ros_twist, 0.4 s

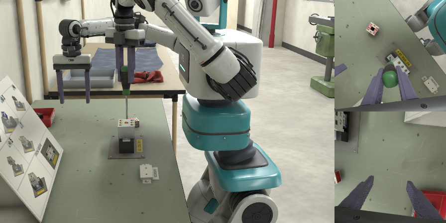R 514 -214 128, 0 0 -100, 100 -3 0, 82. L 326 -114 228, 0 0 -100, -84 55 0, 29. Base. Camera 332 1204 538, -11 -94 -31, -99 11 1

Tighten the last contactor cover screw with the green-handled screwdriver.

right_twist: {linear: {x: 0.000, y: 0.000, z: 0.000}, angular: {x: 0.00, y: 0.00, z: 0.00}}
right_gripper: {position: 0.082}
left_twist: {linear: {x: 0.001, y: -0.002, z: -0.027}, angular: {x: 0.00, y: 0.00, z: -0.03}}
left_gripper: {position: 0.019}
cmd_vel: {linear: {x: 0.000, y: 0.000}, angular: {z: 0.000}}
